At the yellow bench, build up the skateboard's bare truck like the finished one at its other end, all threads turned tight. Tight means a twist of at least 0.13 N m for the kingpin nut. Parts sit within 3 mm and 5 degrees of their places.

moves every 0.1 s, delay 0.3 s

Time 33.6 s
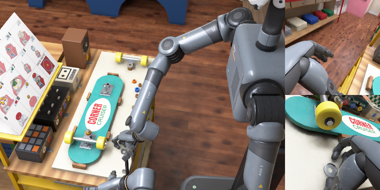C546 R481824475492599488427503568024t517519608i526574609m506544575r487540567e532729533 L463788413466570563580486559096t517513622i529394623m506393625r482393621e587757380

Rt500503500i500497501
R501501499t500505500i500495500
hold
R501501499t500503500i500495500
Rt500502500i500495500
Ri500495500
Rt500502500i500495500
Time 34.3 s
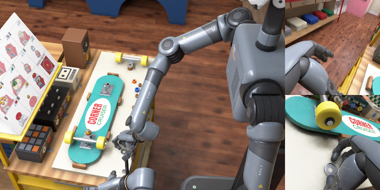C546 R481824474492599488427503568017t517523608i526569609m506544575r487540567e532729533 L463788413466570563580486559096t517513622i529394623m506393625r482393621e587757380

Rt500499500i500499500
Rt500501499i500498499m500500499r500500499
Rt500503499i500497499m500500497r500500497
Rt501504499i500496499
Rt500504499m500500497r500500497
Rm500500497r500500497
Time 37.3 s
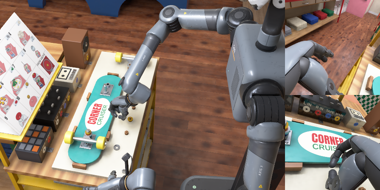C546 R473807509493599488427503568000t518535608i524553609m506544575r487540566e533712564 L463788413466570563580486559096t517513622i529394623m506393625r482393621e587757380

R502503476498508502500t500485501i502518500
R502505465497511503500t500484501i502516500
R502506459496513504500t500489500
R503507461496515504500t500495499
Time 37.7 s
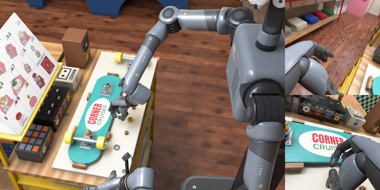C546 R474807507492599488428503570000t518534608i525558609m506544575r487540566e532713563 L463788413466570563580486559096t517513622i529394623m506393625r482393621e587757380

R503509465497514503500
R502514470497510502500
R500517476498507502500
R499518486499504502500
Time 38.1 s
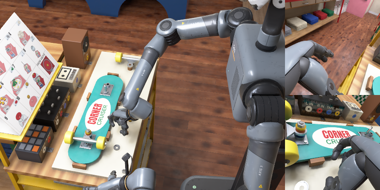C546 R474810489484597485445504584023t517519608i526574609m506544575r487540566e529722544 L463788413466570563580486559096t517513622i529394623m506393625r482393621e587757380

R499517493499502501500
hold
R500502500
R500500501
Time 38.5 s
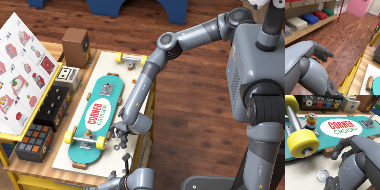C546 R474818481480597484453505588023t517519608i526574609m506544575r487540566e531727534 L463788413466570563580486559096t517513622i529394623m506393625r482393621e587757380

hold
hold
R500502500
R500504500
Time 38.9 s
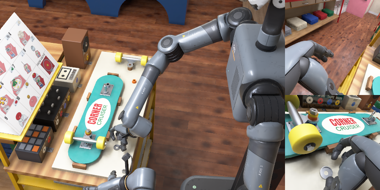C546 R474819480480597484453505588023t517519608i526574609m506544575r487540566e531728534 L463788413466570563580486559096t517513622i529394623m506393625r482393621e587757380

R500505499
R500504499
R500504499
R499504499
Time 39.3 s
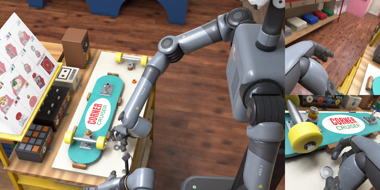C546 R474820480480597484453505588023t517519608i526574609m506544575r487540566e531728534 L463788413466570563580486559096t517513622i529394623m506393625r482393621e587757380

R499505499
R500504500
R500504500
R499504499
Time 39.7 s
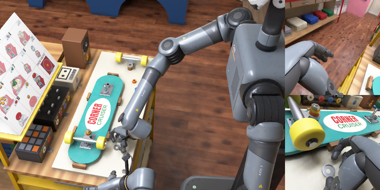C546 R474822480480597484453505588023t517519608i526574609m506544575r487540566e532729532 L463788413466570563580486559096t517513622i529394623m506393625r482393621e587757380

R500503499
R500502500
R500502500
R500503500
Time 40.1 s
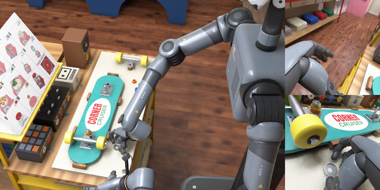C546 R474824480480597484453505588023t517519608i526574609m506544575r487540566e532730531 L463788413466570563580486559096t517513622i529394623m506393625r482393621e587757380

hold
R500500500
hold
Ri500501501
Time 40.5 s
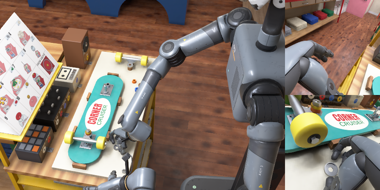C546 R474825480479597484453505588023t517519608i526573608m506544575r487540566e532731530 L464788413466570563580486559096t517513622i529394623m506393625r482393621e587757380

hold
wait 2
Rt500503500i500497500
Rt500505500i500495500
R501500500500501500500
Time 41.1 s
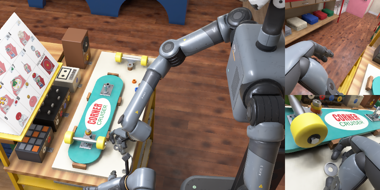C546 R474824480480597484453505588023t517519608i526574609m506544575r487540566e532731530 L464788413466570563580486559096t517513622i529394623m506393625r482393621e587757380

R501500500i500495500
Rt500502500i500495500
Ri500495500
R500500500t500502500i500495500
Rt500499500i500499500
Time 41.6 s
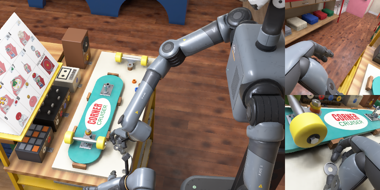C546 R474824480479597484454505589016t517524608i526569609m506544575r487540566e532731530 L463788413466570563580486559096t517513622i529394623m506393625r482393621e587757380

Rt500502499i500498499m500500498r500500499
Ri500498498m500500497r500500497
Rt500505499i499496499
Rm500500497r500500497
Rm500500497r500501498
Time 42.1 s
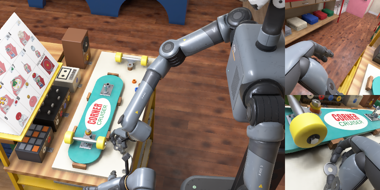C546 R474824480479597484454505589013t517525608i526565609m506544574r487540566e532731530 L463788413466570563580486559096t517513622i529394623m506393625r482393621e587757380

Ri500496498m500500497r500501498
hold
hold
R500496501
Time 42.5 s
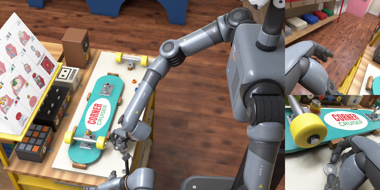C546 R474824480479597484454505589012t517526608i526565609m506544570r487541562e532731530 L464788413466570563580486559096t517513622i529394623m506393625r482393621e587757380

R500490501
R499482504
R498476509t501504498i499494498m500500498r500500498
R496475524t501505498i499493498r500501498
R495477539i499494498m500500497r500500497
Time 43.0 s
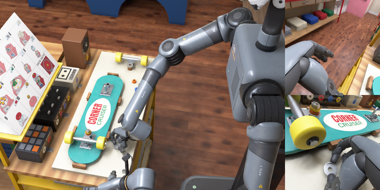C546 R474821480480597484454505589012t517526608i526565609m506544569r487541562e531728533 L463788413466570563580486559096t517513622i529394623m506393625r482393621e587757380

R494482548i499493497m500500497r500501498
R493487551t501506497r500501498
R493490551501499499500t501507497i499492496m500501498r500501498
R493490551
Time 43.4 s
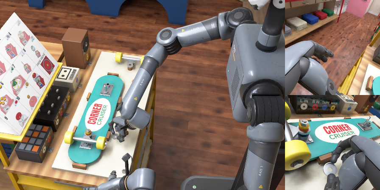C546 R472812489479596484454505589012t517526608i526564609m506544567r487542559e529722544 L463788413466570563580486559096t517513622i529394623m506393625r482393621e587757380

R492490551t501504498i499494497m500501499
R492490551t501503499i499496498e515488535
R493490551m500500501r500500501
R493490552m500499502r500499502
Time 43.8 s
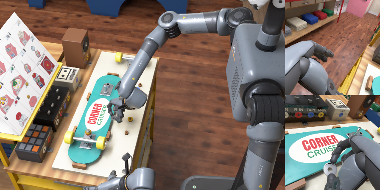C546 R469807512480597484453504588012t517526608i526564609m506545564r486543557e532715561 L463788413466570563580486559096t517513622i529394623m506393625r482393621e587757380

R493490551
R493491549
R493494547
R494498544
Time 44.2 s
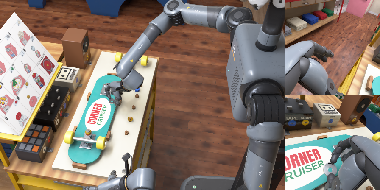C546 R466802534480597484453504588012t517526608i526564609m506545565r487542558e539709575 L463788413466570563580486559096t517513622i529394623m506393625r482393621e587757380

R496502535
R496505525
R498504512
hold
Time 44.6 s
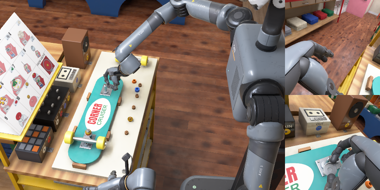C546 R463800557480597485453504588012t517526608i526564609m506544566r487542559e546705585 L463788413466570563580486559096t517513622i529394623m506393625r482393621e587757380

hold
hold
hold
hold
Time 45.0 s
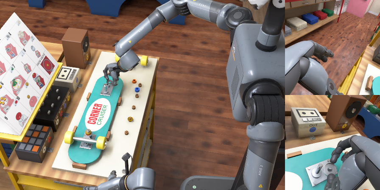C546 R462801561480597484453504588012t517526608i526564609m506544566r487542559e547705586 L463788413466570563580486559096t517513622i529394623m506393625r482393621e587757380

R493500498497500500500
R486500497494500500500
R487502497495500500500
R491504498497500500500
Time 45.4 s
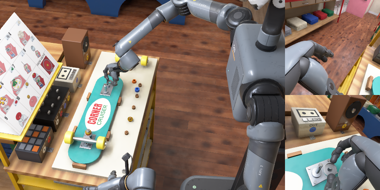C546 R462801561480597484453505588012t517526608i526564609m506544566r487542559e547705586 L463788413466570563580486559096t517513622i529394623m506393625r482393621e587757380

R495504499498500500500
R498503501
R500502501
R501502501
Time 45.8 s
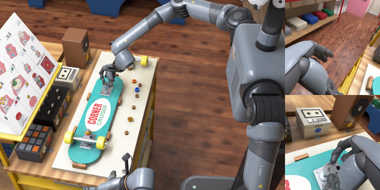C546 R456803560480595478453511588012t517526608i526564609m506544566r487542559e545708584 L463788413466570563580486559096t517513622i529394623m506393625r482393621e587757380

R500502500
R500502500
R500502500
hold
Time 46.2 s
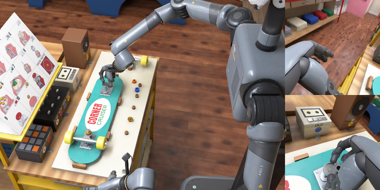C546 R457804560480595477453511588012t517526608i526564609m506544566r487542559e545708583 L463788413466570563580486559096t517513622i529394623m506393625r482393621e587757380

hold
hold
R500506500
R500513500
R500517499
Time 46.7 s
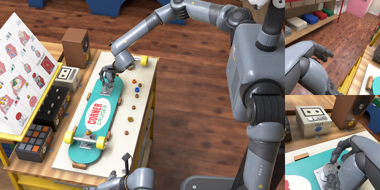C546 R457804560480595477453511588012t517526608i526564609m506544566r487542559e545708583 L463788413466570563580486559096t517513622i529394623m506393625r482393621e587757380

R500516500
R501514499
R500511500
R500508500
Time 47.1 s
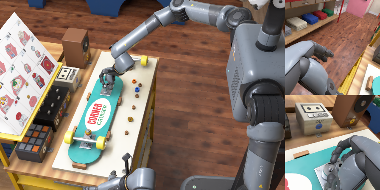C546 R456810560480595477453511588012t517526608i526564609m506544566r487542559e544712581 L463788413466570563580486559096t517513622i529394623m506393625r482393621e587757380

R500506500
hold
hold
hold
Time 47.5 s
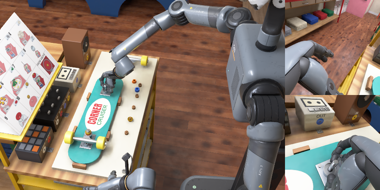C546 R456814560480595477453511588012t517526608i526564609m506544566r487542559e544714580 L463788413466570563580486559096t517513622i529394623m506393625r482393621e587757380

Rt501502499i500498499
R500498500t500500499i500499500
R501492501t500499500i500501500
R502484502t500498500i500502500
R503477503t500497500i500503500
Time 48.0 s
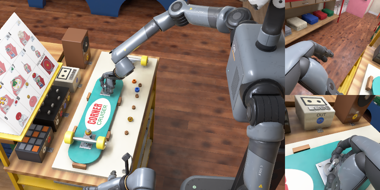C546 R457815560480595477453511588012t517526608i526564609m506544566r487542559e543715579 L463788413466570563580486559096t517513622i529394623m506393625r482393621e587757380

R503473504t500493500i501508500m500500504r500499504
R503472504t500496500m500500506r500499505
R503476503m500500506r500499506
R502487502m500500505r500500504
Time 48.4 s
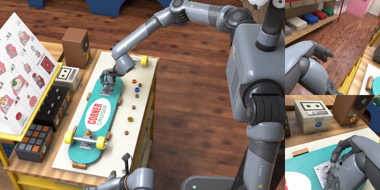C546 R457807561480595477453511588016t517523608i526567609m506544566r487542559e546709584 L463788413466570563580486559096t517513622i529394623m506393625r482393621e587757380

Rr500500503
Rm500500502
R500500500
Rm500500501
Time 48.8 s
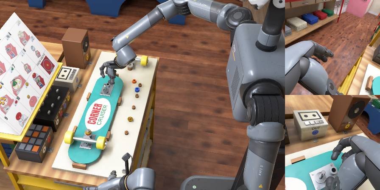C546 R458799562480595477453511588022t517520608i526573609m506544573r487540565e548705586 L464788413466570563580486559096t517513622i529394623m506393625r482393621e587757380

Rt500498503i500503505
Rt500490511i501513513
Rt500477514i502524514
Rt500473510i502526508
